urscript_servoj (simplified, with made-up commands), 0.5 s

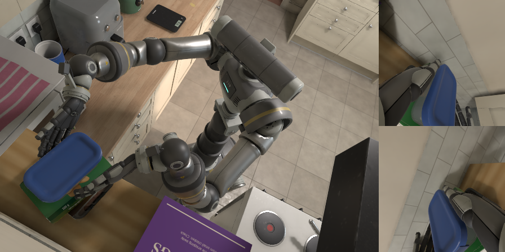R joints 99 -3 -53 38 -76 50 -96, 671 179 1564, -15 98 10, 85 18 -49, 23, tips 47 87 62, 21 116 86, 4 129 86, -15 121 82, -34 103 72. L joints 70 30 -14 100 35 -84 130, 644 230 1562, 75 -65 7, -60 -65 47, 21, tips 47 -87 62, 21 -114 88, 3 -129 85, -14 -119 86, -33 -103 71. Torso joints 399. Camera 602 485 2188, -30 -39 -87, -93 33 18
right: servoj([1.7204, -0.0438, -0.9302, 0.6689, -1.3317, 0.8748, -1.6806])
right: rq_move(183)
right: set_thumb([0.047, 0.087, 0.062])
right: set_index([0.021, 0.116, 0.086])
right: set_middle([0.004, 0.129, 0.086])
right: set_ring([-0.015, 0.121, 0.082])
right: set_little([-0.034, 0.103, 0.072])
left: servoj([1.2295, 0.5262, -0.2517, 1.7458, 0.6063, -1.4588, 2.2720])
left: rq_move(188)
left: set_thumb([0.047, -0.087, 0.062])
left: set_index([0.021, -0.114, 0.088])
left: set_middle([0.003, -0.129, 0.085])
left: set_ring([-0.014, -0.119, 0.086])
left: set_little([-0.033, -0.103, 0.071])
set_torso([0.399])

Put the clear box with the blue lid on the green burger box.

right: servoj([1.7307, 0.0081, -0.9889, 0.7028, -1.2575, 0.8681, -1.6871])
right: rq_move(177)
right: set_thumb([0.047, 0.088, 0.063])
right: set_index([0.022, 0.120, 0.081])
right: set_little([-0.033, 0.103, 0.072])
left: servoj([1.2166, 0.5446, -0.2337, 1.7882, 0.6208, -1.4820, 2.2789])
left: rq_move(179)
left: set_thumb([0.047, -0.088, 0.063])
left: set_index([0.022, -0.120, 0.082])
left: set_middle([0.003, -0.128, 0.086])
left: set_ring([-0.014, -0.121, 0.082])
set_torso([0.400])
